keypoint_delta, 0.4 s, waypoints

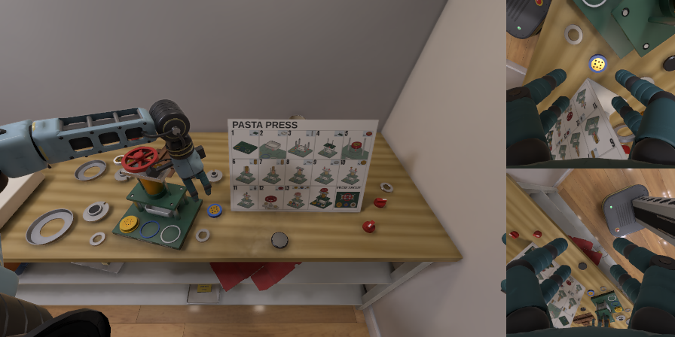R 301 244 85, 1 100 0, -62 0 -79, 50, tips 19 -33 131, 19 33 131, -19 32 131, -19 -33 131. L -158 479 395, 6 100 4, -54 0 84, 53, tips 19 35 131, 19 -35 131, -19 -34 131, -19 35 131. Base. Head 17 46. Camera 669, 0 72 70, 100 0 0

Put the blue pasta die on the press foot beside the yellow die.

R500500500503500503497499496t500500500i500500500m500500500r500500500 L531642543498500504468501480t500500500i500499500m500500500r500500500 B500500500
